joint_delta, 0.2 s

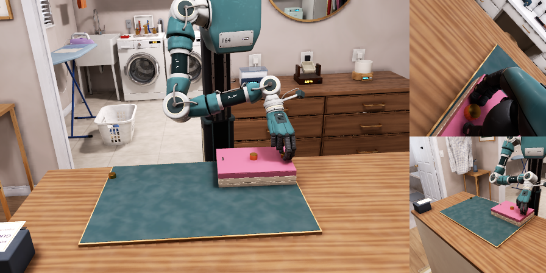R joints 26 15 -67 109 -5 -93 71, 425 68 962, 0 0 -100, 100 -8 0, 34, tips 15 22 124, 24 71 125, 6 71 126, -10 40 62, -21 39 59. Torso joints 885. Base. Camera 1405 -462 1495, -89 24 -39, 27 96 -4

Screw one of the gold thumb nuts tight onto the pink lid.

R551589470529636674332499t500500500i501501500m500501500r500500502l500500501 B500500500
